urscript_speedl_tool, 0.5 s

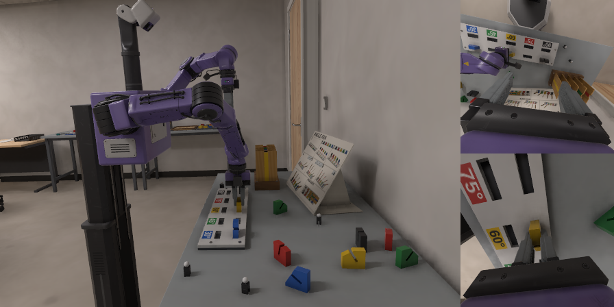R 14 422 1182, 0 100 0, 100 0 -7, 18. L -7 64 1352, 0 100 0, 7 0 100, 94. Base. Camera 472, -1 19 98, 100 5 0

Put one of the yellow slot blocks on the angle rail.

speedl(in_tool([0.000, 0.000, 0.003, 0.00, 0.00, 0.00]), a=5) # right
rq_move(147) # right
speedl(in_tool([0.000, 0.000, 0.000, 0.00, 0.00, 0.00]), a=5) # left
rq_move(0) # left
set_base([0.000, 0.000, 0.000])
